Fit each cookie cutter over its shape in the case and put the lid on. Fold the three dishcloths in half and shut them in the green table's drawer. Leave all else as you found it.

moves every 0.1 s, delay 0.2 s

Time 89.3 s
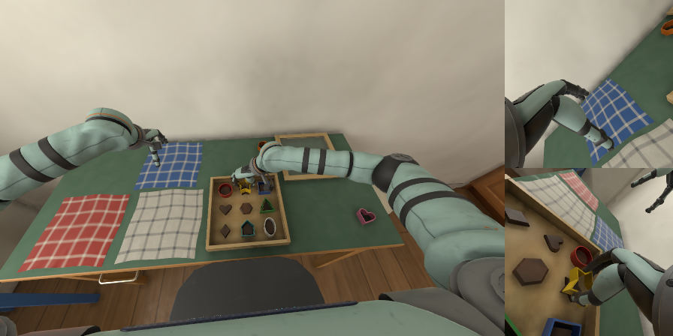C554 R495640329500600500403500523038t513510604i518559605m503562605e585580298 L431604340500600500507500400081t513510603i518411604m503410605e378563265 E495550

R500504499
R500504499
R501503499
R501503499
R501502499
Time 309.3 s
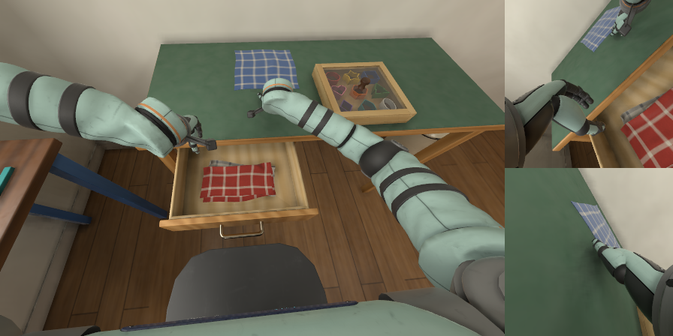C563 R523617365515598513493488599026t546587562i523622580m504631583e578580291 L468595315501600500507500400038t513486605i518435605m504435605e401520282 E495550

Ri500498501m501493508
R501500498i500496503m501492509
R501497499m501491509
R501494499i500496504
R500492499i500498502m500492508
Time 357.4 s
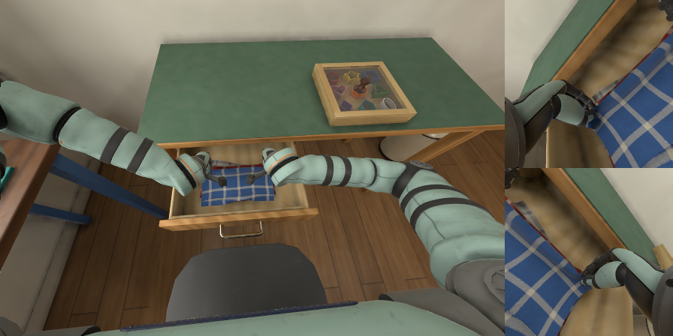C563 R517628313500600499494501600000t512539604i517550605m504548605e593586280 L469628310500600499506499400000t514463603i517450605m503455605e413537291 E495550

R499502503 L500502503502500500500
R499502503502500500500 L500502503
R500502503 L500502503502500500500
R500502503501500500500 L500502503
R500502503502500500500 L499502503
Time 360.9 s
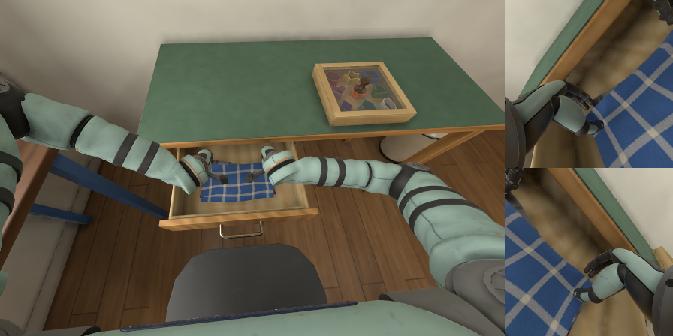C563 R517632318500600505494495600032t513517605i518562605m503562605e593586280 L469632315499600505506505400033t513483604i518438605m503438605e413541291 E495550

R500488499 L500488499
R501485496502500501500 L501484496503500500500
R501481493505500501500 L501481492505500500500t500503500i500497500m500497500e494497497
R501479491506500501500 L500479490505500500500t500509500i500491500m500491500
R502478491505500500500 L498477491504500501500t500513500i500487500m500487500
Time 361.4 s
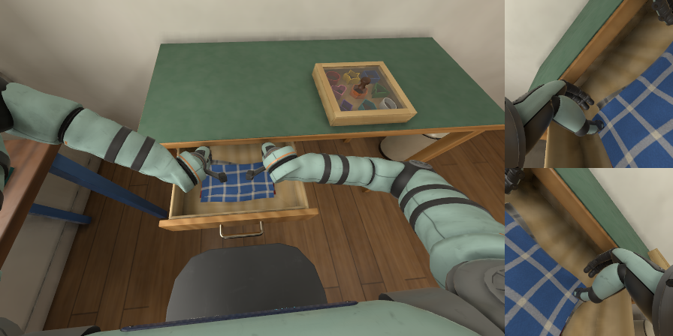C563 R517625317499600508494492600032t513517605i518562605m503562605e594585280 L469625314500600508506508401033t513483604i518438605m503438605e412537290 E495550

R504474494501500500500e502493504 L495474493
R506471496498500500500e503488508 L492471495498499500500t500501500i500500499m501500500
R507469497497499499500e504486508 L490470495496499499500t500502500i500498500m500498500
R508470497497498499500e506484507 L490470496496500500500t500508500i500492500m500493500
R507473497498496500500 L490473497497500500500t500512500i500486500m500486500
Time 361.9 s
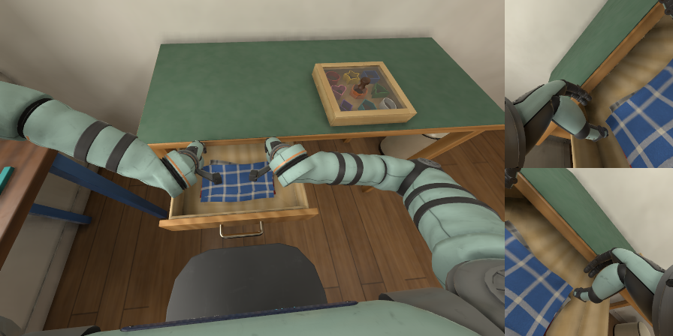C563 R519612314499599511493489599032t513517605i518562605m503562605e596581282 L466612311499599510507510401054t513494604i518428605m504427605e406526286 E495550

R506478498499495500500 L491478497498500500500t500514499m500486500
R505483499500496499500 L493483498498500500500i500494500
R504487499500497500500 L495488498i500496499
R502493499500498500500 L497493499
hold
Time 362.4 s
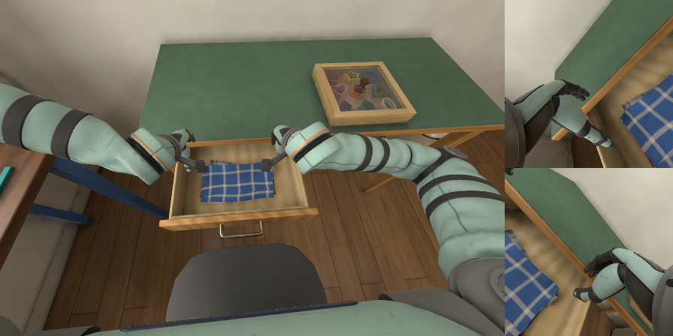C563 R523600314498600508486491599032t513517605i518562605m503562605e600574284 L461599310500600506506506400081t513510603i518412605m504411605e399517279 E495550

hold
R500498499
hold
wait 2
B496500500
B486500500
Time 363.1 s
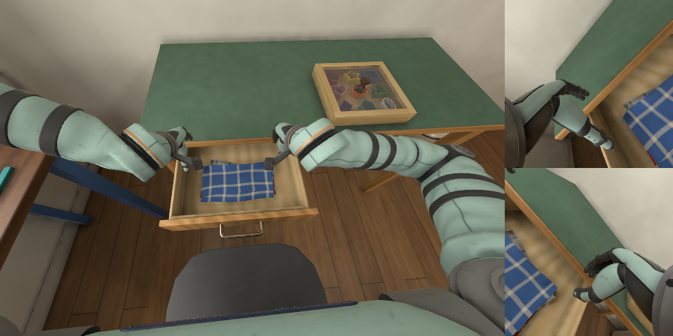C563 R523599314498600508485491599032t513517605i518562605m503562605e601574284 L461599310500600505507505400081t513511603i518412605m504411605e399517279 E495550

B472500500
B459500500
B449500501
L501497496 B444500501
B445500500
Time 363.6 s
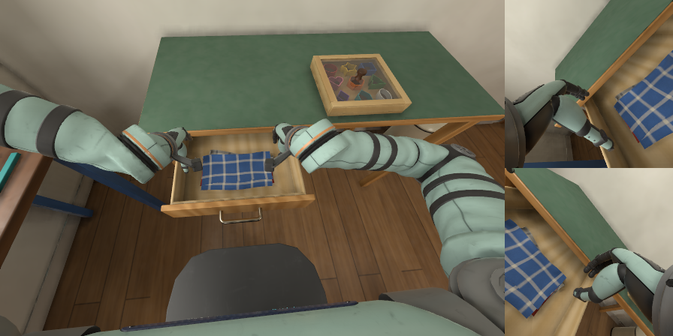C563 R523599313498600509485491598032t513517605i518562605m503562605e600574287 L461599309500600506506506400081t513511603i518412605m504411605e399516282 E495550

B450500500
B460500501
B472500500
B487500500
hold
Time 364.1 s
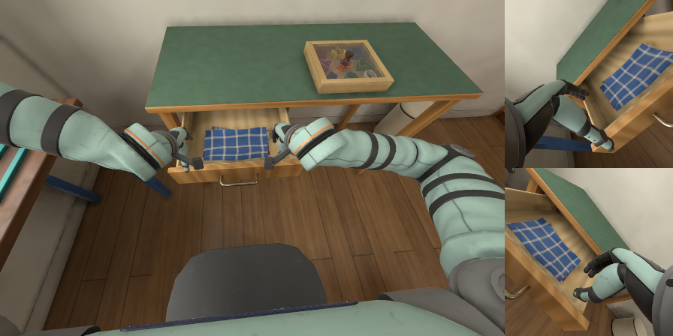C563 R523599315498600509485491598032t513517605i518562605m503562605e600574286 L461599311500600506507506400081t513511603i518412605m504411605e399517281 E495550

hold
hold
hold
hold
hold
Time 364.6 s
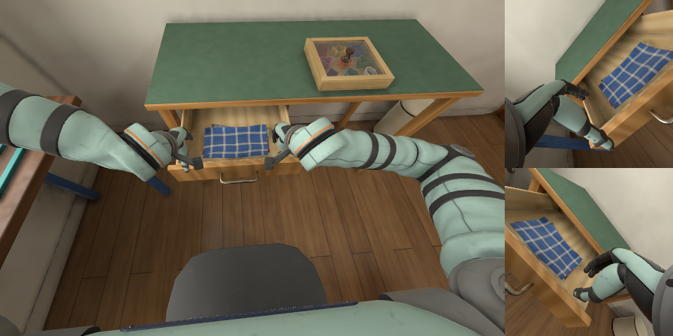C563 R523599313498600508485491599032t513517605i518562605m503562605e601574283 L461599309500600505507505400081t513511603i518412605m504411605e399517278 E495550

hold
hold
hold
R500501496502499500500t500503500i500499500m500499500
R501504493504497501500t500506500i500495500m500495500
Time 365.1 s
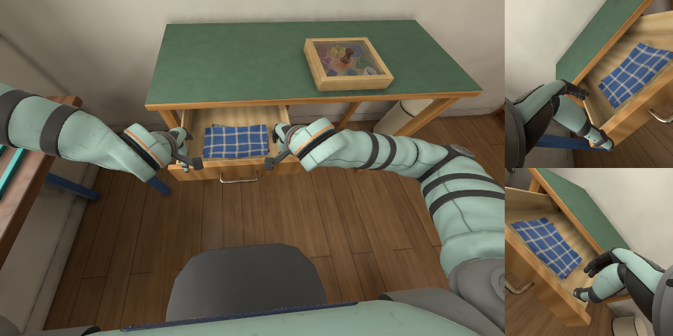C563 R523599313498600509485491598032t513517605i518562605m503562605e601574284 L461599310500600505507505400081t513511603i518412605m504411605e399517279 E495550

R501508490506496502500
R502511487508495502500t500505500i500495500m500493500
R502515485510493502500t500504500i500495500
R501518483512492503500t500504500i500495500m500495500e514522470
R500522483512493504500t499504500i500495500m500496500e514522468
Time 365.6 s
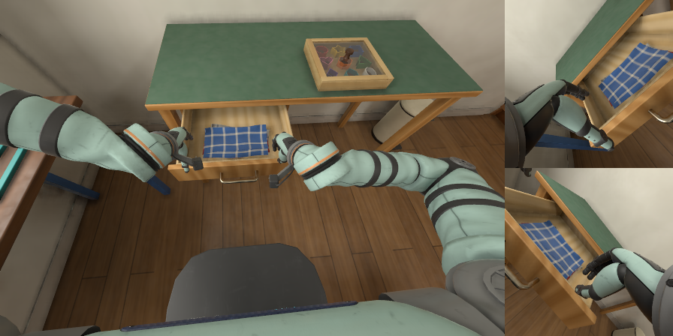C563 R524606308494597523475476594017t513524605i517555605m504554605e606579276 L461599310500600505507505400081t513511603i518412605m504411605e399517279 E495550

R499525485512494504500t500503499i500498499m500499499e514512473
R499525487511494504500t500502500i500498500m500498500
R499525489510494503500t500504499i500498500m500499500
R498522495508495503500t501509497i500494498m500497499
R498519503505497503500t500501500i500499500m500499500
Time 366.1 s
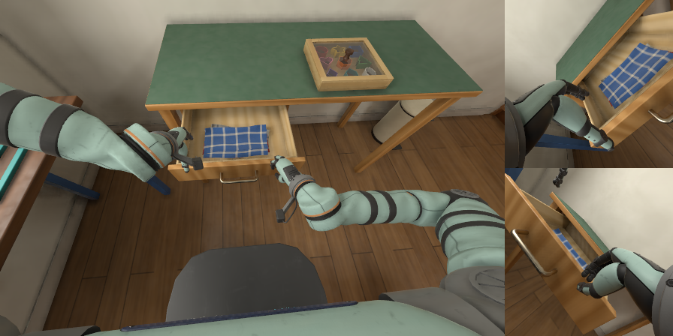C563 R523619302485590540468457584009t513529604i517551605m504551605e612587262 L461599310500600506507506400081t513511603i518412605m504411605e399517279 E495550

R498517506504499502500t500505499i500497499m500498500e498502500
R498516506504499501500t499496502i500502501m500500501
R498514505504499502500t500501500i500499500m500499500
R498512504503499502500t500496501i500502501m500501500
R499509503502499501500
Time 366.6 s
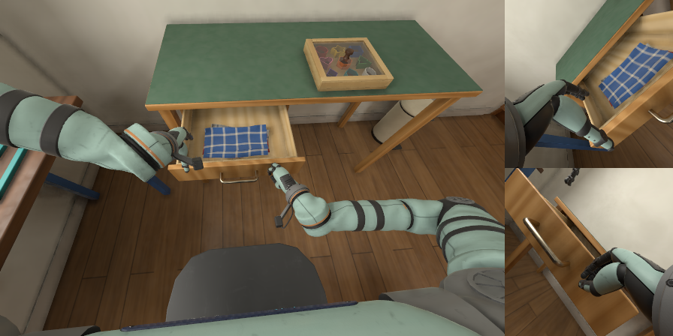C563 R521630305480586547467448579004t513532604i517548605m504549605e611589259 L461599310500600505507505400081t513511603i518412605m504411605e399517279 E495550

R500506502
hold
R500500501500500500500m500501501
hold
Rm500502501
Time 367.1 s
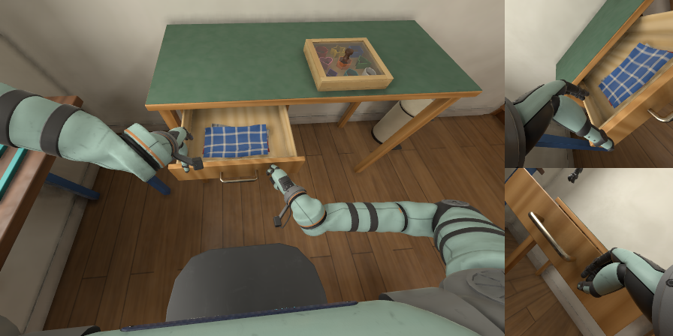C563 R521632306479585549466447578007t513529604i518549605m504549605e611590259 L461599310500600506507506400081t513511603i518412605m504411605e399517279 E495550

hold
Rm499502501
R500498501
R500499504501500500500m499503501
R500499508502500501500
R499499512503501502500
R499499516504501502500e495500507
R499500520505501502500m500504501e495499509
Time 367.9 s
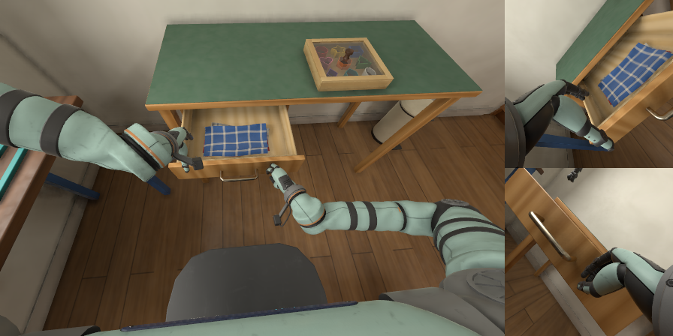C563 R521633309478584550467445577007t513529604i518549605m503548605e610590260 L461599310500600506507506400081t513511603i518412605m504411605e399517279 E495550

R498500522506501502500e494501508
R498500523507501503500e493502507
R498500523507501503500m500504501
R498500523506501503500
R498500523506500503500
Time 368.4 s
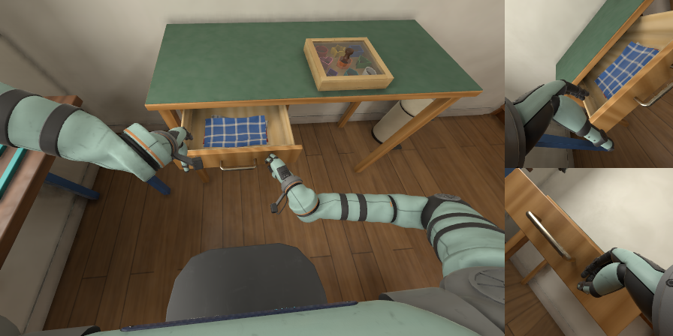C563 R520633321475575561471434570007t513529604i518549605m503549605e607591263 L461599310500600506507506400081t513511603i518412605m504411605e399517279 E495550

R498500523506500502500m500505501
R499500523506501503500
R499500523506501503500m500505502e488502508
R498500523506501502500e487502510
R498500523505502502500e486503509
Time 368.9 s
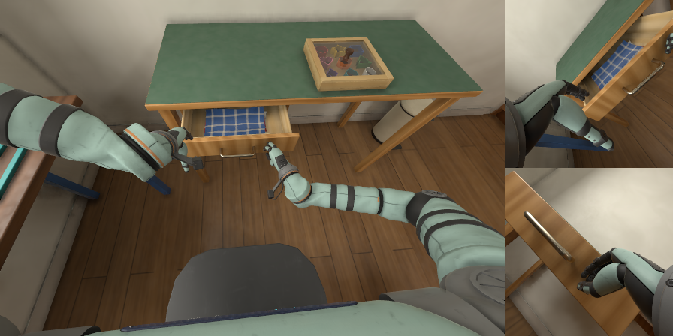C563 R519634335472566569475425562008t513529604i518549605m504550605e602593266 L461599310500600506507506400081t513511603i518412605m504411605e399517279 E495550

R498500523504502502500e486503509
R498500523504502501500m499502501e486502509
R498500523504502501500e485503509
R498500523504502502500m499501501e484502509
R499501523504502502500
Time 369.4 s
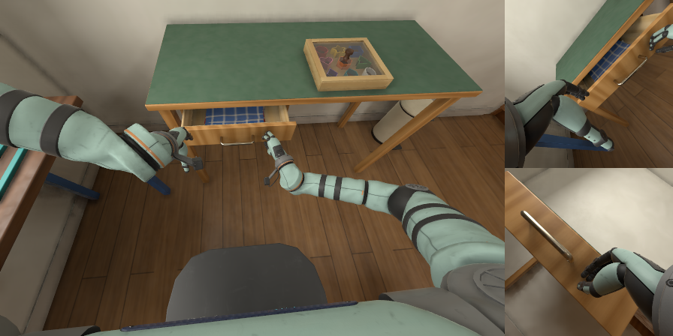C563 R519634347473560575479420556008t513529604i518549605m503551606e594595271 L461599310500600506507506400081t513511603i518412605m504411605e399517279 E495550

R499501523504502501500m500501500
R498500522504501501500
R498500520503501501500
R499499517502502501500m500502501
R499499512502501501500
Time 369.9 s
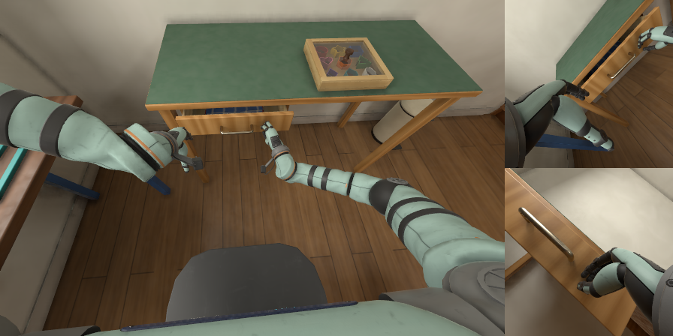C563 R518635361473552581483415549008t513529604i518549605m503550605e585596276 L461599310500600506507506400081t513511603i518412605m504411605e399517279 E495550

R499499508
R500499504501501500500
hold
hold
R500498500
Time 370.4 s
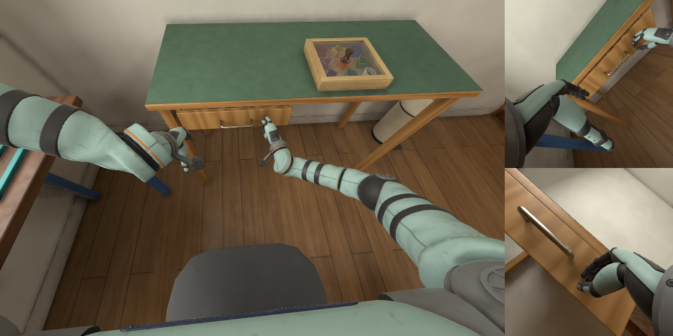C563 R518635365474550583485413547007t513529604i518549605m503549605e581596277 L461599310500600506507506400081t513511603i518412605m504411605e399517279 E495550

R500498502
R500499504
R500499505
R500499504m500503502
R500499504
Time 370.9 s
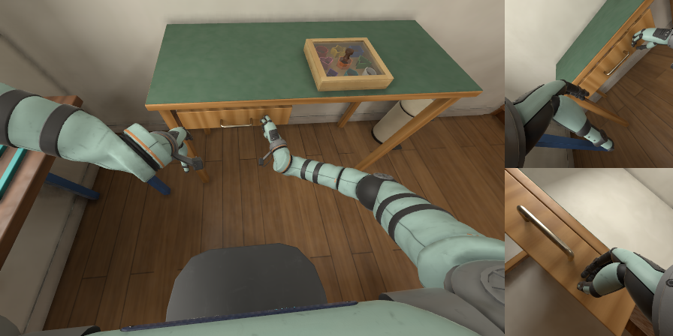C563 R518635367474550583485413547007t513529604i518549605m503549605e580596278 L461599310500600506507506400081t513511603i518412605m504411605e399517279 E495550

R500498505
R499498505
R499499505m500503501
R500499504
R500498504499499501500
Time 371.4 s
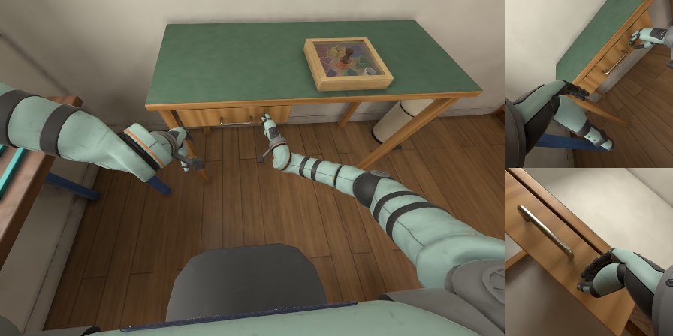C563 R517636370474550583485413548008t513529604i518549605m504550606e578595279 L461599310500600506507506400081t513511603i518412605m504411605e399517279 E495550

R500498504
R500498503500500500500
R499498502
R500498502
R500498503m500503501
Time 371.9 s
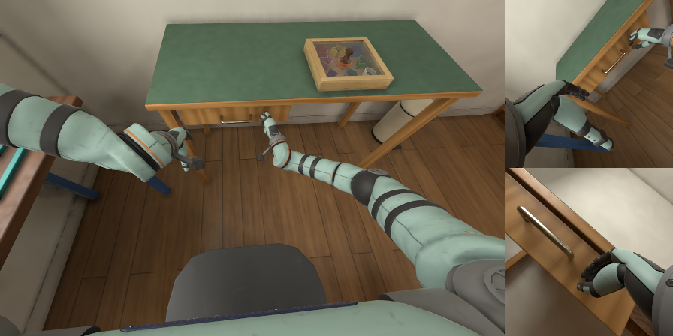C563 R517636372474550582485413548008t513529604i518549605m504550605e577594280 L461599310500600506507506400081t513511603i518412605m504411605e399517279 E495550

R500499503
R500499503
R500499504
R500500504m499506502
R500500499
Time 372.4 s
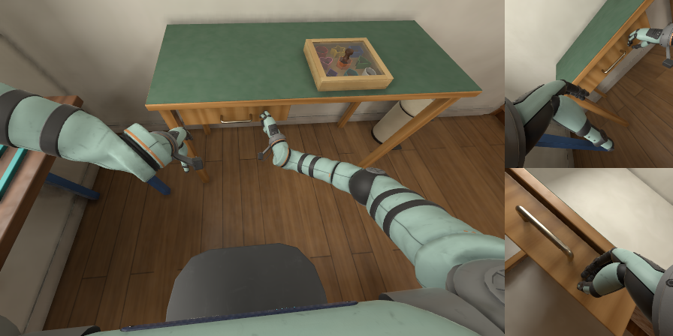C563 R517635373474550583485413548006t513529604i518549605m504547604e576594281 L461599310500600506507506400081t513511603i518412605m504411605e399517280 E495550

Rm499508503
Rm499507503
hold
Rm499507503
hold
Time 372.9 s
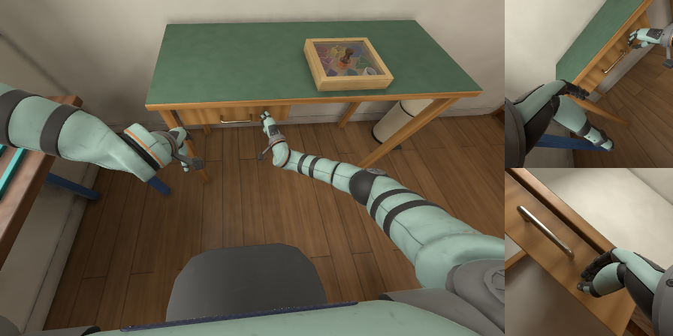C563 R517635372474550583485413548007t513529604i518549605m503549604e576594281 L461599310500600506507506400081t513511603i518412605m504411605e399517279 E495550

R501499500t500496500i500504500m500511503
R501498497m500512503
R502498493499500499500m500512503
R502497490m500510502
R503497485498500500500t500496500i500504500m500510500
R503497481497500500500t500490500i500510500m500506498
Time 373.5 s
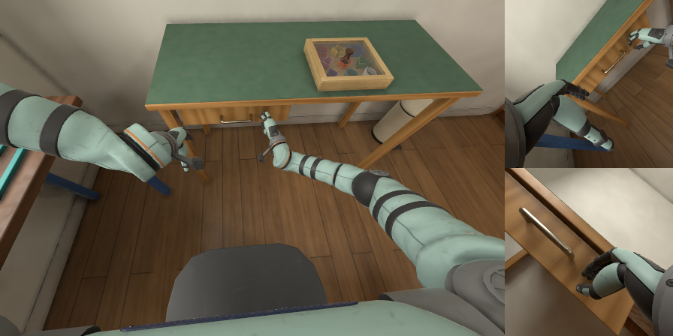C563 R518635369474551582484414549019t513525604i518553605m503560607e579595279 L461599310500600505507505400081t513511603i518412605m504411605e399517279 E495550

R504495478497500499500t500485500i500515500m500507498
R506493475494500497500t500483500i500517500m500510499
R507491473491500497500t500486500i500513500m500509500e526494492
R507490472491500497500e524492493
R507491472491501497500t500499500i500499500m500499500e522493492
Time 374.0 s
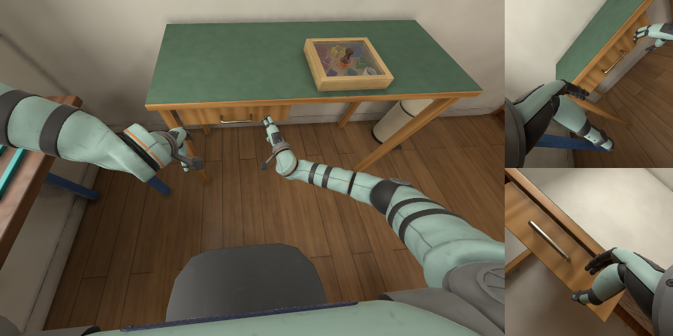C563 R520633355477562575482421559056t513506605i518574605m503574605e591594273 L461599310500600506507505400081t513511603i518412605m504411605e399517279 E495550

R507490473491501497500t500496500i500503500m500503500
R507489474491501497500t500491500i500509500m500509500
R508486475490501497500t500486499i500512500m500515500
R508484476490500497500i500509499e517485499
R508483477490500497500t500494499i500506499e516483501
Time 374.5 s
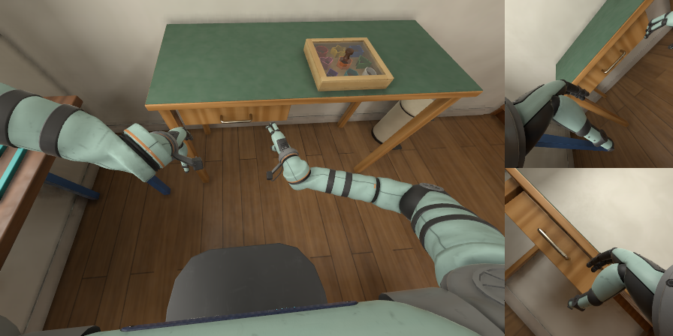C563 R524628342481575564479433572075t513496605i518583606m503583606e603590268 L461599310500600505507505400081t513511603i518412605m504411605e399517279 E495550

R508484478490501497500e514486500
R507486481491501497500e511489500
R506489485493500498500e508491500
R504492489495500498500e505493501
R503494492497501499500e502495501
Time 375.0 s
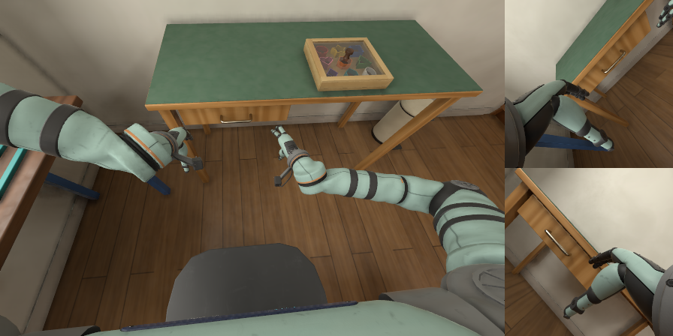C563 R528621330485585550477448582081t513490603i518589604m503589606e611583267 L461599310500600505507505400081t513511603i518412605m504411605e399517279 E495550

Re500498501
hold
hold
hold
hold
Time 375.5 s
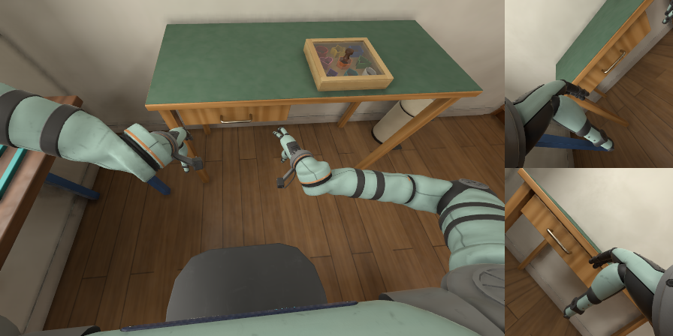C563 R529620328486587548477450584081t513490603i518589604m503589606e611582267 L461599310500600505507505400081t513511603i518412605m504411605e399517279 E495550

hold
hold
hold
hold
hold
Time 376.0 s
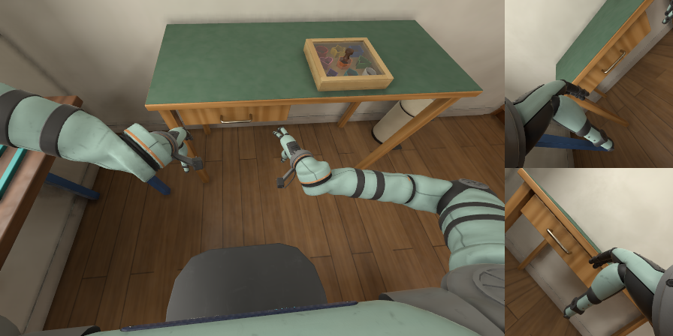C563 R529620328486587548477450584081t513490603i518589604m503589606e611582267 L461599310500600506507506400081t513511603i518412605m504411605e399517279 E495550

hold
hold
hold
hold
hold
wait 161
done
